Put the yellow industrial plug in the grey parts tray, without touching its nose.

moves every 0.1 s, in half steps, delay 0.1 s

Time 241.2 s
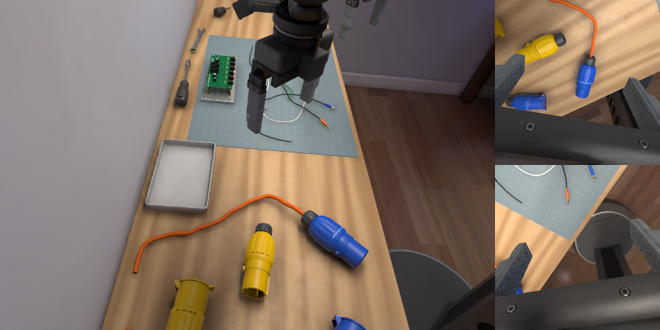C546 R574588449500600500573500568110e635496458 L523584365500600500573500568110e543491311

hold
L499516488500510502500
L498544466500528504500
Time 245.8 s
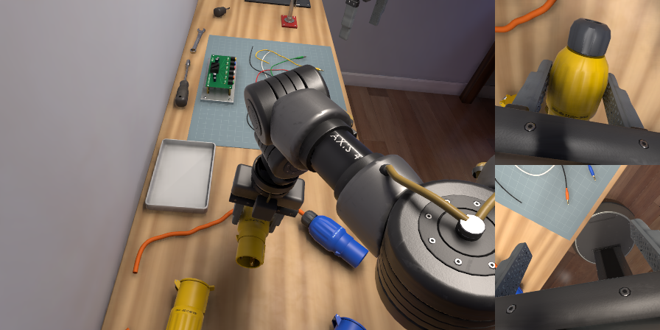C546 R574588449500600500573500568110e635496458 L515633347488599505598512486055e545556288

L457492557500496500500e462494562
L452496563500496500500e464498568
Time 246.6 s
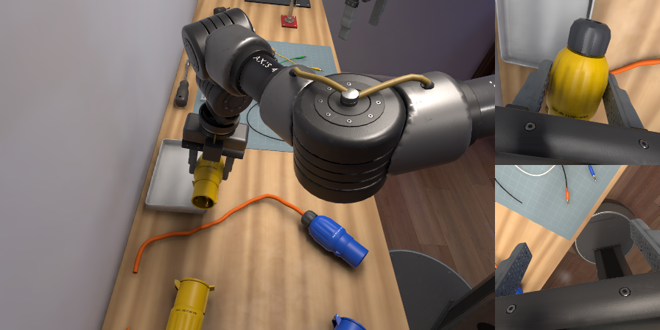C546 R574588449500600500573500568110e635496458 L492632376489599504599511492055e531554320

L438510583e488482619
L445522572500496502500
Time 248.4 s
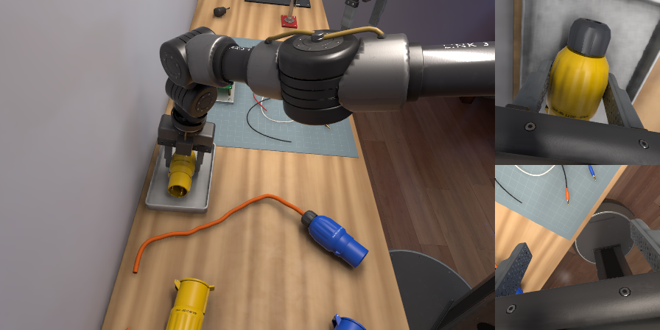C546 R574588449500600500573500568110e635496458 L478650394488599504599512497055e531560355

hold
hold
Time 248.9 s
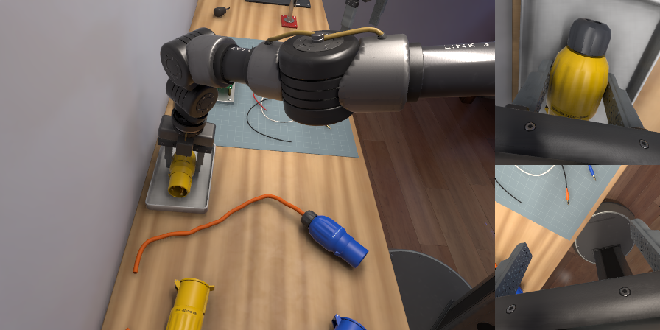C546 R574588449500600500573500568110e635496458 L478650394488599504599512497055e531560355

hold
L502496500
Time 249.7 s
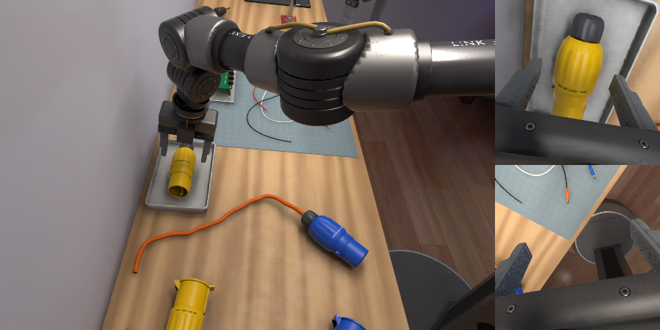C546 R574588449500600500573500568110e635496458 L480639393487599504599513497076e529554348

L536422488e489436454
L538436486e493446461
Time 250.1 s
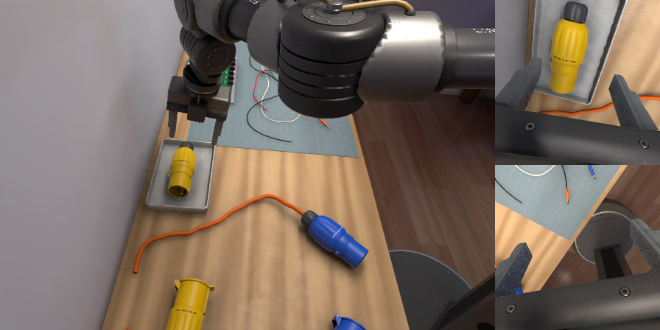C546 R574588449500600500573500568110e635496458 L486624391487599504599513497076e527543339

hold
L500502500
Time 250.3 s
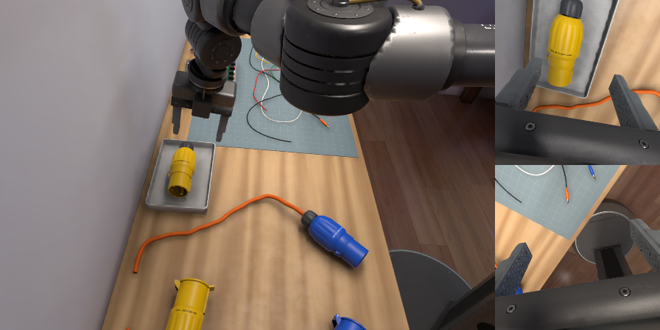C546 R574588449500600500573500568110e635496458 L487622390487599504599513497076e527542338

hold
hold
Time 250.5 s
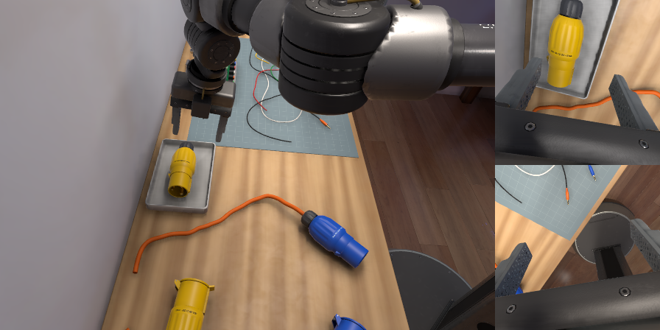C546 R574588449500600500573500568110e635496458 L487622390488599504599513497076e527542338

hold
hold
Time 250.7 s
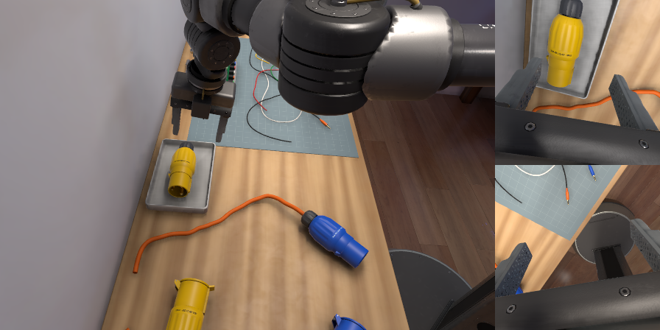C546 R574588449500600500573500568110e635496458 L487622390488599504599512497076e527542338

hold
hold
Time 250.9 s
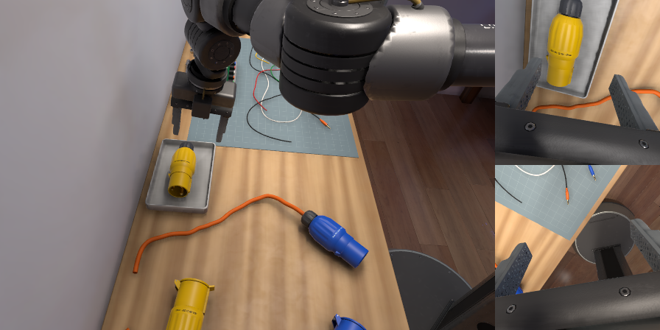C546 R574588449500600500573500568110e635496458 L487622390488599504599513497076e527542338

hold
hold
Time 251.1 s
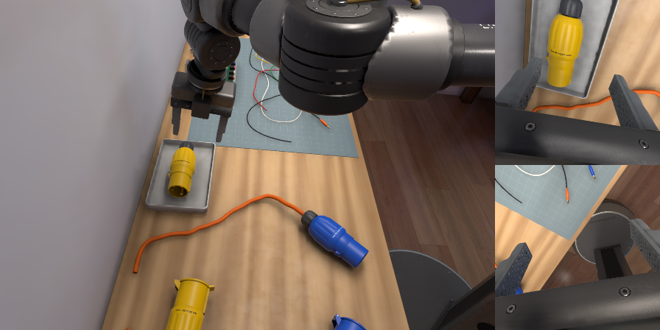C546 R574588449500600500573500568110e635496458 L487622390488599504599512497076e527542338

hold
hold
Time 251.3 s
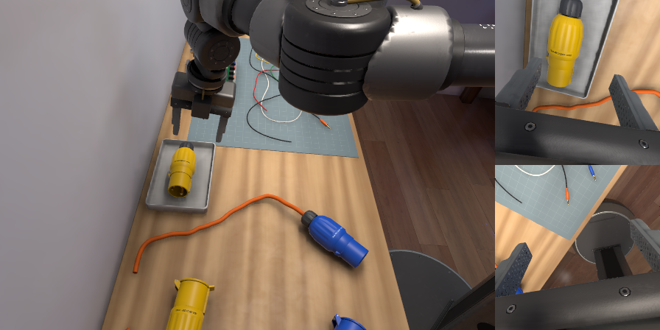C546 R574588449500600500573500568110e635496458 L487622390488599504599512497076e527542338

hold
hold
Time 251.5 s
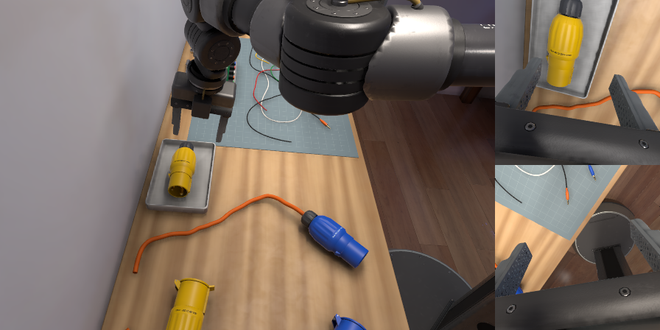C546 R574588449500600500573500568110e635496458 L487622390488599504599512497076e527542338

hold
hold
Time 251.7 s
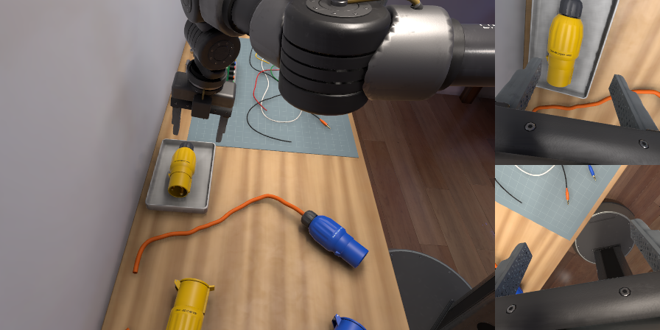C546 R574588449500600500573500568110e635496458 L487622390488599504599512497076e527542338

done
